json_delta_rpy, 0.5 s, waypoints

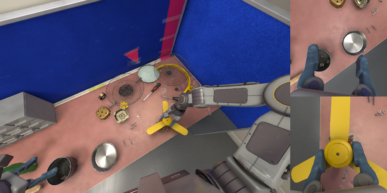R 283 -169 145, -23 44 -87, 89 46 -1, 49. L 241 342 307, 36 -22 -91, -62 -78 -5, 72. Base. Head -17 66. Camera 217 -17 715, 39 -12 -91, -29 -96 0

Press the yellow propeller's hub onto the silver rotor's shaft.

{"right": {"position": {"x": -0.5, "y": -0.4, "z": -15.3}, "rotation": {"roll": 0.0, "pitch": -0.1, "yaw": 0.0}, "grip": 0.55}, "left": {"position": {"x": -0.1, "y": 0.2, "z": -0.1}}}
